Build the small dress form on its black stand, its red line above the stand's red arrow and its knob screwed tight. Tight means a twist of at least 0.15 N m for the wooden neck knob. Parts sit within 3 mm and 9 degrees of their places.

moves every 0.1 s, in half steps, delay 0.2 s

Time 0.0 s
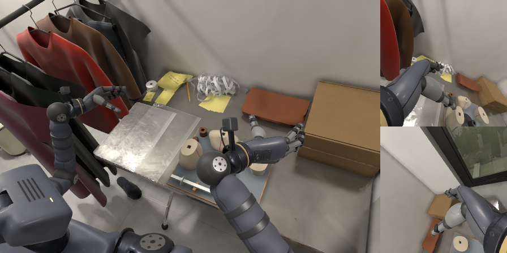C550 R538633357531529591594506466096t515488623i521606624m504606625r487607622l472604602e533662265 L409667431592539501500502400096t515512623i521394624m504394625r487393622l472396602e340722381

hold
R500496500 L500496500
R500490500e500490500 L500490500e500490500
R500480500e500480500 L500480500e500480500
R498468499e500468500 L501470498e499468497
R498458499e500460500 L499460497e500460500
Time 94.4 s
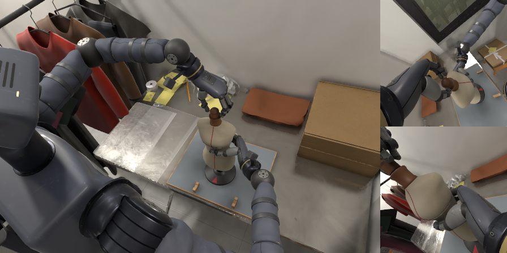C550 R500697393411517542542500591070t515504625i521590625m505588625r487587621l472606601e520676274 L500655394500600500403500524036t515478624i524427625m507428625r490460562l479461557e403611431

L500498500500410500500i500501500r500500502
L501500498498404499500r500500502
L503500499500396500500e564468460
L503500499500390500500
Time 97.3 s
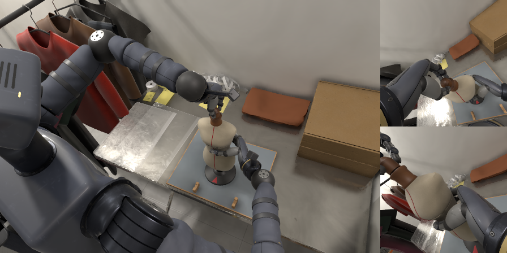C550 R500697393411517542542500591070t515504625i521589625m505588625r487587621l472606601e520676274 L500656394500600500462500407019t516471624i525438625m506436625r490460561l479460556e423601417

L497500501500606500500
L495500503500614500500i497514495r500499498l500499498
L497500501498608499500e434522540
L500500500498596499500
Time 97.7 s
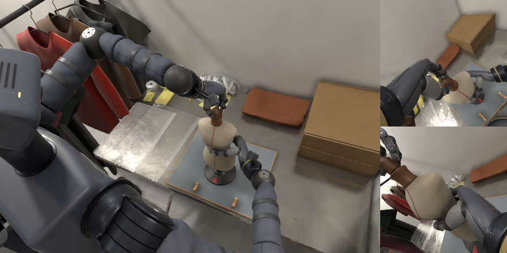C550 R500697393411517542542500591070t515504625i521589625m505588625r487587621l472606601e520676274 L500656394500600500416500445019t516471624i525438625m505437625r490459558l479460553e410604427

L503500499500590500500r500499499l500499498
L500500500498588499500
L499498502498588499500
L499500502500588500500r499499499e516534495
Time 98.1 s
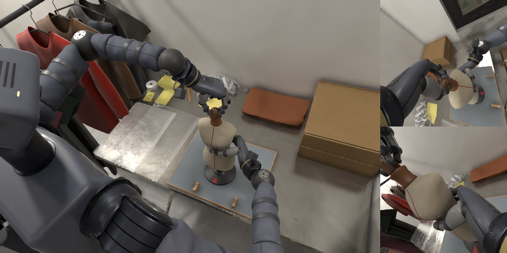C550 R500697393411517542542500591070t515504625i521589625m505588625r487587621l472606601e520676274 L500656394499600500401499513019t516471624i525438625m505437625r490459557l478458551e403610431

L500500500500590500500
L501498498500592500500
L501498498500602500500e571522462
L500498500501602498500
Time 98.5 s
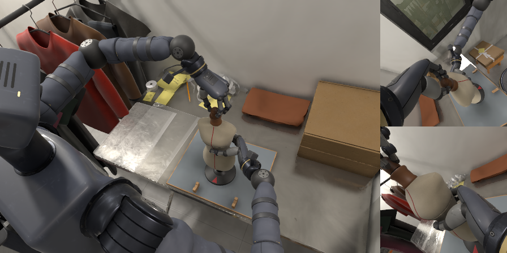C550 R500697393411517542542500591070t515504625i521589625m505588625r487587621l472606601e520676274 L500656394499600499428500570019t516471624i525438625m505437625r490458556l478458551e410618428

L501498498501568498500
hold
L498498499502504501500
hold
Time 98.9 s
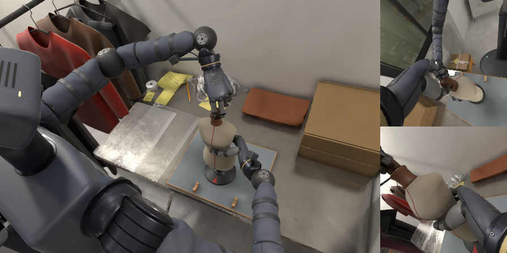C550 R500697393411517542542500591070t515504625i521589625m505588625r487587621l472606601e520676274 L500656394500600499478501598019t516471624i525438625m505437625r490458556l478458551e421620421

hold
L500498500
Rm499494499
hold
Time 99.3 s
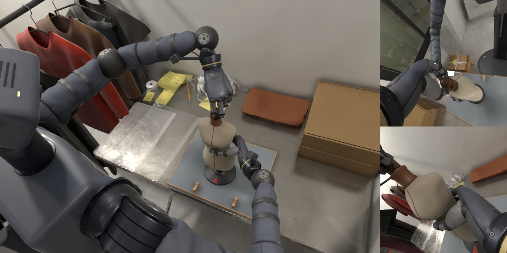C550 R500697393411517542542500591070t515504625i521589625m505588625r487587621l472606601e520676274 L500656394500600499478501598019t516471624i525438625m505437625r490458556l478458551e421619421

hold
hold
L498496499502498501500t500486496i498508498m501507498
L498496499502494501500t500499500i500501500m500501500
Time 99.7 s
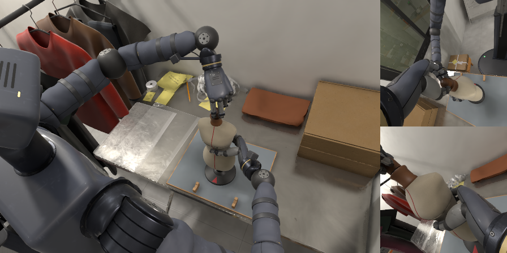C550 R500697393411517542542499591070t515504625i521589625m504588625r487587621l472606601e520676274 L500656394500600499478501598019t516471624i525438625m505437625r490458556l478458551e421619421

L498496499500484500500t500501500i500498500m500499500
L498496499500468500500t500502500i500497500m499497500
L497498501500436500500t500503499i500496499m500496499e446488535
L497500501500410500500t500505500i500493500m500494500r500501502l500501501
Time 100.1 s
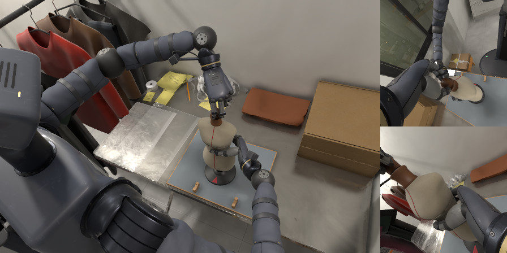C550 R500697393411517542542499591070t515504625i521589625m504588625r487587621l472606601e520676274 L500655394500600500466500594024t515474624i525435625m505435626r490458556l478458551e418620423

L498500499501402498500i499494500m501495500r501503503l501503503e427458537
L499498497501408498500r500502506l500501504
L499498497500412500500t500501500r500501504l500501503e463432509
L501500498498416499500m501499500r500500503l501501506
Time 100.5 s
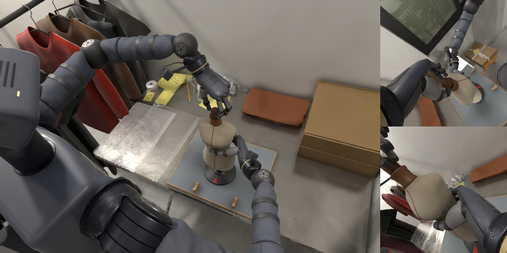C550 R499697393411517542542499591070t515504625i521589625m504588625r487587621l472606601e520676274 L500655394500600500411500546035t515479624i524428625m505429625r490460560l478460554e405611430

L501500498498418499500r500500502
L501500498500414500500r500500502e513468487
L500500500500410500500r500500502e531514489
L500500500500404500500r500500502
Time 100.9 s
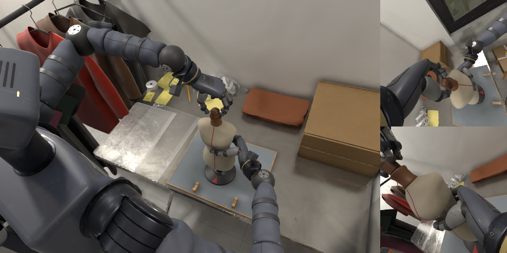C550 R500697393411517542542499591070t515504625i521589625m504588625r487587621l472606601e520676274 L500655394500600500400500494035t515479624i524428625m506428625r490460563l479461559e403600429

L502500501498396499500r500500502
L503498499500390500500
Rt500519499m501494500 L501498498499388502500e583482439
L499500497501408503500e567480444
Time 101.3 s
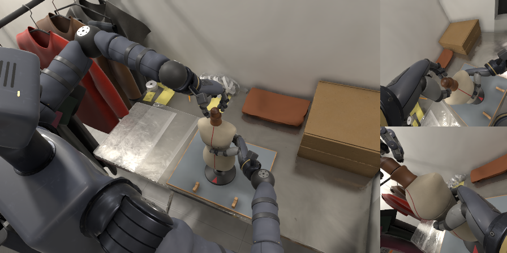C550 R500697393411517542542499591070t515504625i521589625m504588625r487587621l472606601e520676274 L500655394501600499430500429035t515479624i524428625m506428625r490460565l479461559e415600423

L500500500501450503500
hold
hold
L496500501500500500500
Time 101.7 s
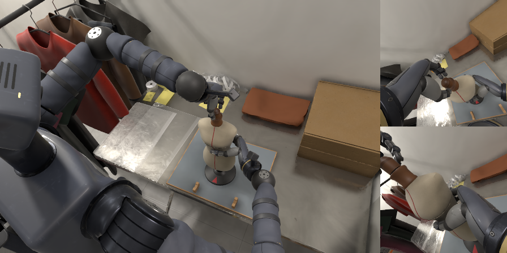C550 R500697392411517542542499591070t515504624i521589625m504588625r487587621l472606601e520676274 L500655394500600500465500406035t515479624i524428625m506428625r490460566l479461559e424598415

hold
L501500498
hold
hold
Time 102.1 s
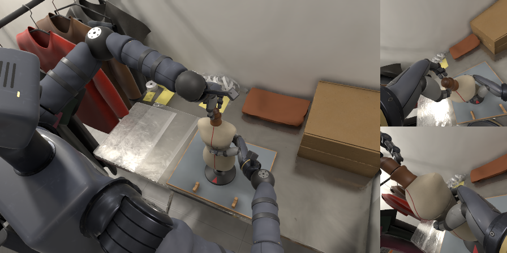C550 R500697393411517542542500591070t515504624i521589625m504588625r487587621l472606601e520676274 L500655394500600500465500406035t515479624i524428625m506428625r490460566l479461559e424598415

L499502502
hold
hold
hold
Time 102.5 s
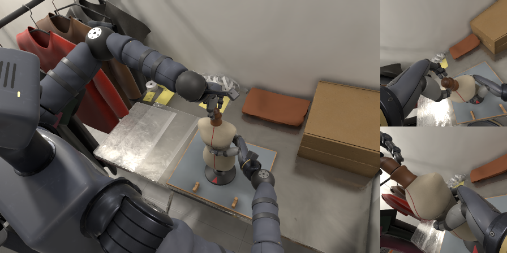C550 R500697393411517542542500591070t515504624i521589625m504588625r487587621l472606601e520676274 L500655394500600500465500406035t515479624i524428625m506428625r490460566l479461559e424598415

Lt500496500i500505500m500505500
hold
Lt500496500i500505500m500505500
Lt500497500i500505500m500505500
Lt500497500i500505500m500505500
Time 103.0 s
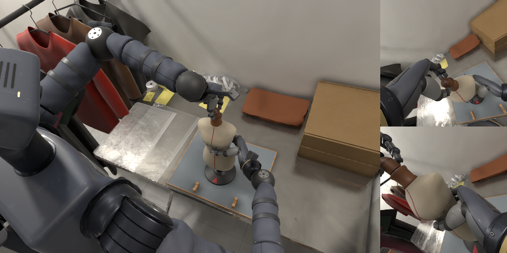C550 R500697393411517542542500591070t515504624i521589625m504588625r487587621l472606601e520676274 L500655394500600500465500406026t515475624i524433625m506433625r490460566l479461559e424598415

Lt500497500i500505500m500505500
Lt500501500i500501500m500501500
Lt500490498i499505499m500504498r500499499
Lt502479494i498509497m499509496r500500497l500499498
Lt503471490i498514495m499513494l501500497
